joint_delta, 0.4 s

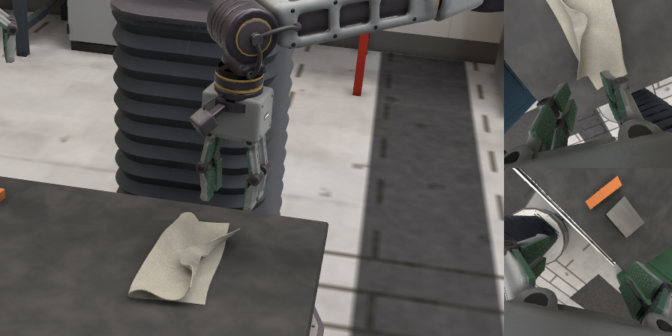R joints 89 65 -79 118 94 -99 25, 487 -268 187, 0 0 -100, 47 -88 0, 112. L joints 92 43 -97 99 90 -83 47, 570 155 81, 0 -1 -100, -18 -98 1, 50. Torso joints 360. Camera 1568 322 650, -87 -12 -47, -17 98 6

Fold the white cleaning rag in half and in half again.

L490488501481493505393500
